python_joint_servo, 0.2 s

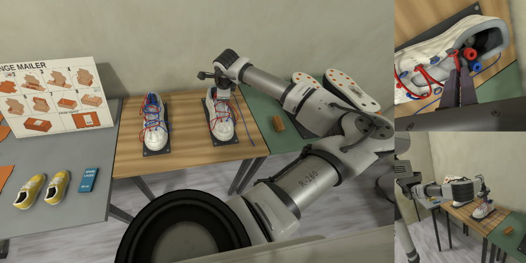R joints 75 96 -92 108 -103 74 -41, 765 -206 128, 35 -14 -93, 91 -20 37, 4. Torso joints 616. Base. Head -9 54. Camera 243 -12 618, 59 -10 -80, -16 -99 0
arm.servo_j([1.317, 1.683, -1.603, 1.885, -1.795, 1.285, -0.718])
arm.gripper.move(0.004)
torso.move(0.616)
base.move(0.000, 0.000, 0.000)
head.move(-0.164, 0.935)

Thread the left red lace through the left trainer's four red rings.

arm.servo_j([1.317, 1.669, -1.595, 1.883, -1.775, 1.265, -0.769])
arm.gripper.move(0.000)
